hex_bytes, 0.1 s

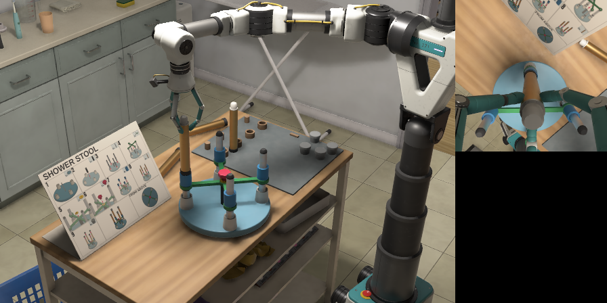R -136 1040 1770, 2 100 2, 38 -3 92, 23, tips 0 -17 197, 16 10 197, -16 10 198. Base. Camera 1383, 0 54 84, 100 0 0

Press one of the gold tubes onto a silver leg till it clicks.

7FE8047CA800800800B40800800800800800800800800800800800800
